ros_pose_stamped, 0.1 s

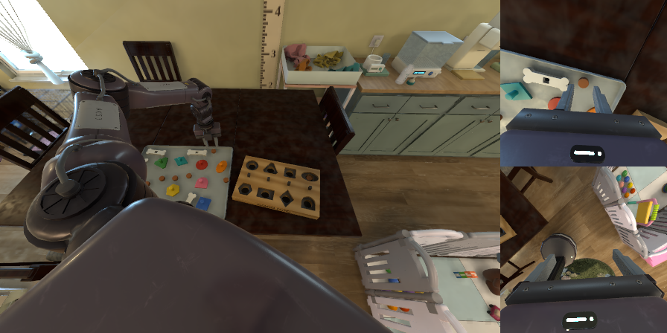R 431 -408 301, 0 0 -100, 0 -100 0, 110. L 465 513 56, 0 -1 -100, 68 -73 0, 36. Base. Head 35 55. Camera 115 42 670, 47 33 -82, 57 -82 0
right_pose: {position: {x: 0.4307, y: -0.4078, z: 0.3010}, orientation: {x: -1.000, y: 0.000, z: 0.001, w: 0.000}}
right_gripper: {position: 0.1100}
left_pose: {position: {x: 0.4648, y: 0.5134, z: 0.0560}, orientation: {x: 0.930, y: 0.367, z: -0.002, w: 0.002}}
left_gripper: {position: 0.0356}
base: {forward: 0.0000, left: 0.0000, turn_left: 0.000}
head: {pan: 0.605, tilt: 0.960}

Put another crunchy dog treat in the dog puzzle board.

right_pose: {position: {x: 0.4305, y: -0.4078, z: 0.3011}, orientation: {x: -1.000, y: 0.000, z: 0.000, w: 0.000}}
left_pose: {position: {x: 0.4637, y: 0.5136, z: 0.0481}, orientation: {x: 0.930, y: 0.367, z: -0.002, w: 0.002}}
base: {forward: 0.0000, left: -0.0001, turn_left: 0.000}
head: {pan: 0.603, tilt: 0.960}
